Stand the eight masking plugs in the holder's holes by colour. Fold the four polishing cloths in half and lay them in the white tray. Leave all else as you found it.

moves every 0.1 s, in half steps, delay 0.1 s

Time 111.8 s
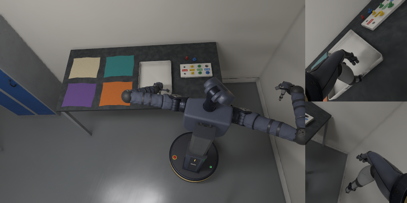C562 R701851441500600500527500596096t515488623i521606624m504606625r487607622l472604602e678793340 L474914489501600502486502401041t514481625i524426626m507425626r490460566l479461560e429813423

L430500463499488502500
L431502464500488500500
L434502464500488500500
L437502466497488500500
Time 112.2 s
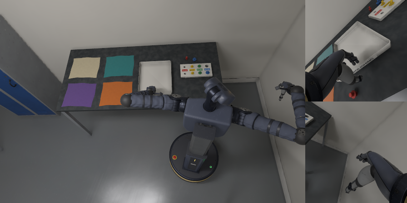C562 R701851441500600500527500596096t515488623i521606624m504606625r487607622l472604602e678793340 L459914481501600501495501400041t514481625i524426626m507425626r490460566l479461560e430807412

L440502469497488500500
L445502470499488502500
L448506472499490502500
L452514473500492500500
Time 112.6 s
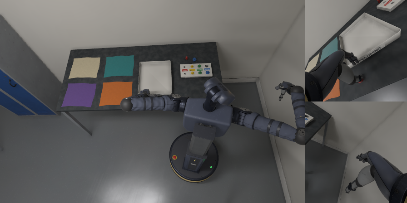C562 R701851441500600500527500596096t515488623i521606624m504606625r487607622l472604602e678793340 L447915475500600500503500400041t514481625i524426626m507425626r490460566l479461560e431805404

L463524479500494500500
L476530488499496502500
L491530495
L497528500
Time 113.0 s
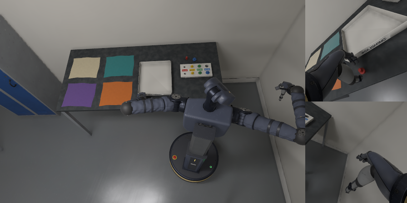C562 R701851441500600500527500596096t515488623i521606624m504606625r487607622l472604602e678793340 L443921472500600500505500400041t514481625i524426626m507425626r490460566l479461560e430810400

L502520501
L500512500
L498506499
hold
